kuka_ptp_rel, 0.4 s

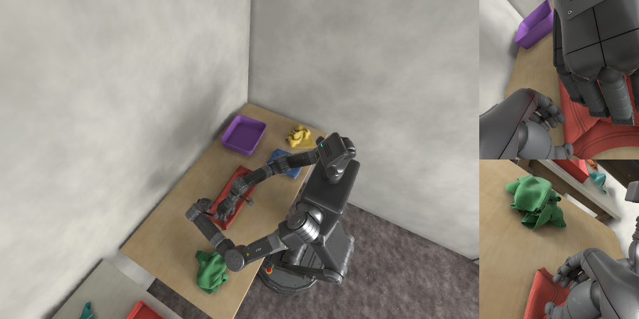R joints 46 -5 -66 79 43 -64 -6, 391 199 71, 0 -1 -100, 28 96 0, 30, tips 15 24 124, 21 69 125, 4 70 125, -12 70 122, -28 72 109. L joints 40 36 -36 73 80 -74 -61, 510 228 57, 0 -1 -100, -28 96 -1, 30, tips 15 -24 125, 21 -69 125, 4 -70 125, -12 -69 121, -27 -72 110. Torso joints 346. Base. Camera 39 674 1383, 30 -52 -80, -86 -51 0

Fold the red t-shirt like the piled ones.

R: PTP_REL {A1 4.79, A2 -2.66, A3 -9.76, A4 -9.30, A5 6.46, A6 9.93, A7 0.56}
R: GRIP(30.6)
L: PTP_REL {A1 -0.26, A2 -1.23, A3 -0.65, A4 -2.81, A5 -0.32, A6 1.01, A7 -3.08}
L: GRIP(30.6)
